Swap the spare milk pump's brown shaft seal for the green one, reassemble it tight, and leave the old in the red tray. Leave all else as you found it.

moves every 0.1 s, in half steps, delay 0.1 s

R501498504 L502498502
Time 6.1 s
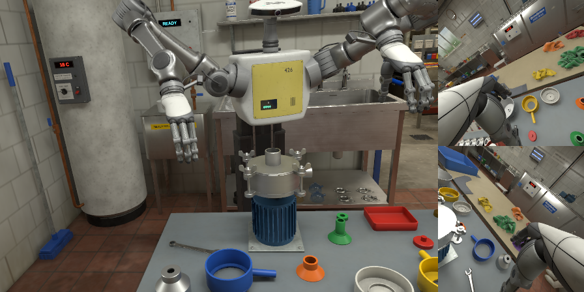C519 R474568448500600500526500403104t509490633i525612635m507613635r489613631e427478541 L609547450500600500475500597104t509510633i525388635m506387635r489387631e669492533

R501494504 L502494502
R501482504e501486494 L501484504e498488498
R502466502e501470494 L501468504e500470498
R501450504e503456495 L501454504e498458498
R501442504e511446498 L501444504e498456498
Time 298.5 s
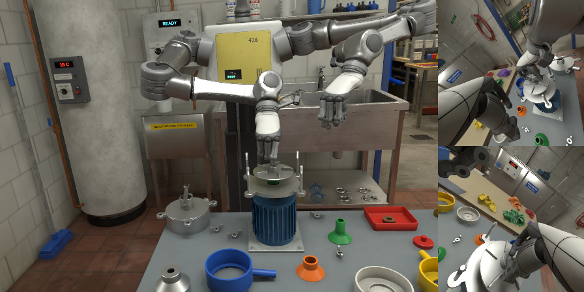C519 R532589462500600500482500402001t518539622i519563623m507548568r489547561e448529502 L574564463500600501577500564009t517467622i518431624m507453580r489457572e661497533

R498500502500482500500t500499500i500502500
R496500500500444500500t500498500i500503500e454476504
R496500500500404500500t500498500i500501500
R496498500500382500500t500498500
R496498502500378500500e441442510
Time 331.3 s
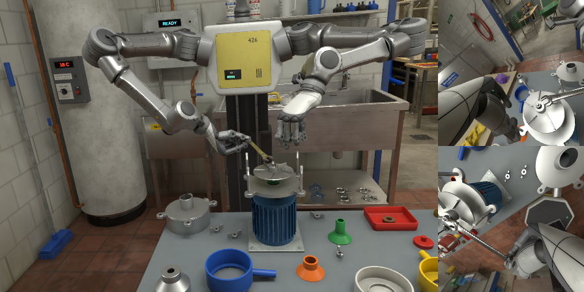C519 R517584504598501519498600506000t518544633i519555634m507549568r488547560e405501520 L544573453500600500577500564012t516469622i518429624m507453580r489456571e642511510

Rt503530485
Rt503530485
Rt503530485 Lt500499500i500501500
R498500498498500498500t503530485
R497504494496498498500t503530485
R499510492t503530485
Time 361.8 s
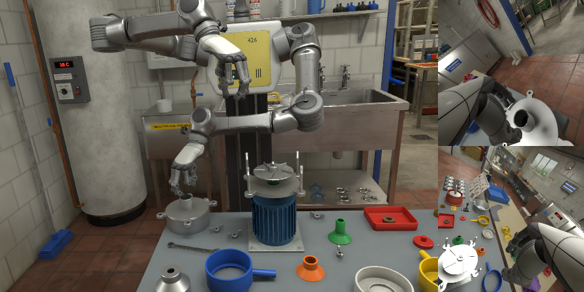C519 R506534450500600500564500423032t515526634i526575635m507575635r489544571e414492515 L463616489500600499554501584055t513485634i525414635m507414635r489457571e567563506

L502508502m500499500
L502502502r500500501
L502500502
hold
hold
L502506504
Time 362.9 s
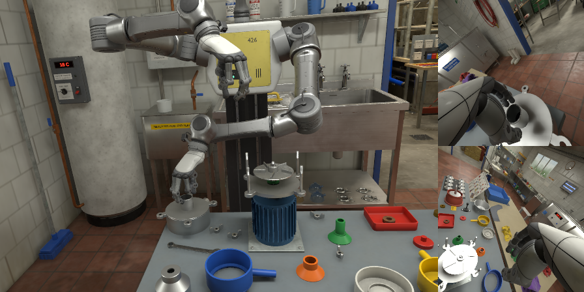C519 R506534450500600500564500423032t515526634i526575635m507575635r489544571e414492515 L463624489500600500554500584053t513484634i525415635m507414635r489457572e566565508

L502526504
L502516502
hold
L502502502
hold
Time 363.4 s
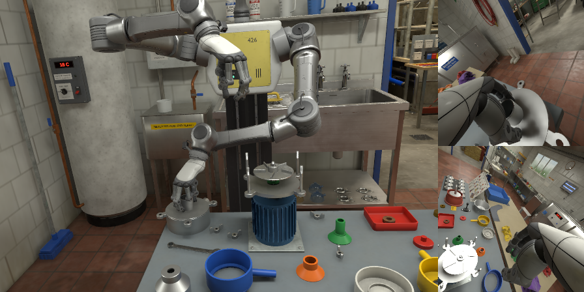C519 R506534450500600500564500423032t515526634i526575635m507575635r489544571e414492515 L463630490500600500554500584053t513484634i525415635m507414635r489457572e566568510

hold
Lt500498500i500502500m500502500
Lt501495500i500505500m500505500
Lm500505500
Lt501496500i500505500m500505500
Lt501496500i500505500m500505500
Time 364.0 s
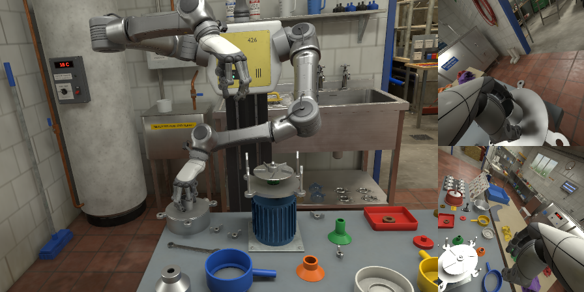C519 R506534450500600500564500423032t515526634i526575635m507575635r489544571e414492515 L463630489500600500554500584045t514480634i525419636m507418635r489457572e566569510

Li500501500m499500500
Lt501496500i500499500m500499500
Lt501497500
Lt501496501
hold
Lt500492498i499506499m500506498r500500499
Lt503471490i498517496m499516495r500500497
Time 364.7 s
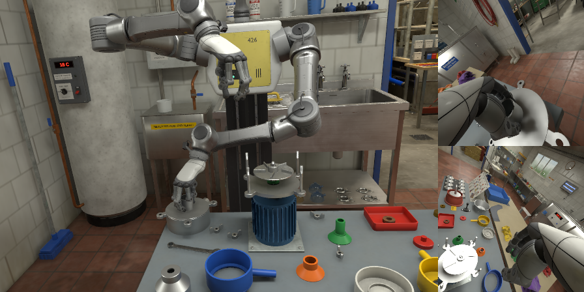C519 R506534450500600500564500423032t515526634i526575635m507575635r489544571e414492515 L463630490500600500554500584039t514474635i526419636m507419635r489457571e566569510

Lt506453477i497527492m499525490
Lt507449473i497529491m499527489r500500497
R500498504 L502494502t507449472i497530490m499527489r500500497
R492498505 L502488502t507450473r500500497
R482498506 L500478502t507450473r500500497
R470498505 L500458502498502500500t507450473r500499497
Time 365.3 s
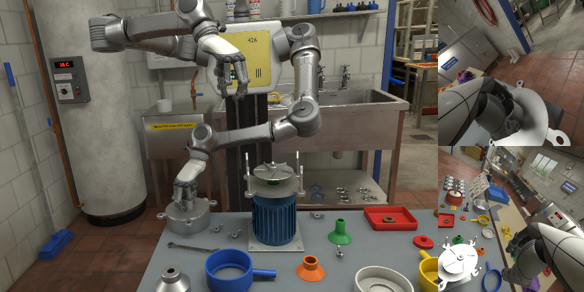C519 R504534450500600500564500423032t515526634i526575635m507575635r489544571e413492515 L464630489500600500554500584034t515471634i525421635m506421635r489457566e566569510

R463498508 L502436502t507449472r500499497e504470478
R465498507 L506414499500502500500t507449472r500499497e507458469
R474496506 L508390499500504500500t506449472e509450465
R488498505 L516376496500506500500t506449472r500499498e514444460
L522374496500508500500t506449472e520438460
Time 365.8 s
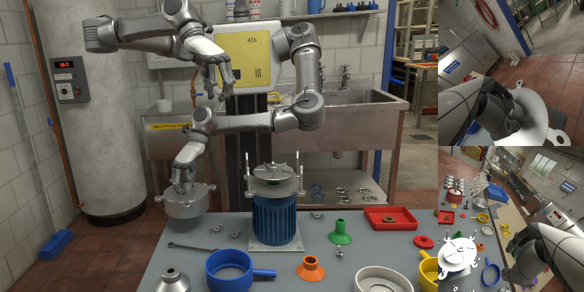C519 R496534450500600500564500423032t515526634i526575635m507575635r489544571e407493519 L464612489500600499557501583034t515471634i525421635m506421635r489455562e568562505

L531378491500512500500t506449472r500499499e530432459
L537378488500516500500t506449472r500499499e538428460
L545380486502520498500t506449472e549426463
L551384483502524498500t506449472e557422466
L558390480500526500500t506449472e570420471
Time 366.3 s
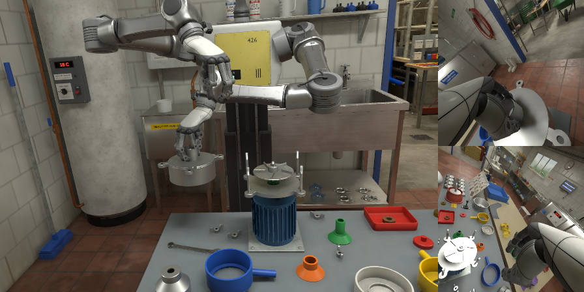C519 R496534450500600500564500423032t515526634i526575635m507575635r489544571e406493520 L473583486500600500567500574034t515471634i525421635m506421635r489454560e577546496

L566394478500528500500t506449472e580422478
L576398473500532500500t506449472e591424487
L582404470500536500500t506449472e594422495
L587414470502538500500t505449472e599426505
L591420467502540498500t505449472e600426513
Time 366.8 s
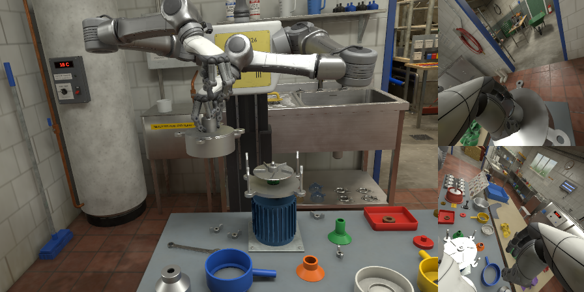C519 R496535450500600500564500423032t515526634i526575635m507575635r489544571e406493520 L491560479500600499585501553034t515471634i525421635m506421635r489454560e598527491

L597432465500542500500t505449472e594436521
L601442460500544500500t505449472e591446527
L607460460500546500500t505449472e579464531
L607480460500546500500t505449472e569480532
R500498502 L599512462500544500500t505449472e553498527
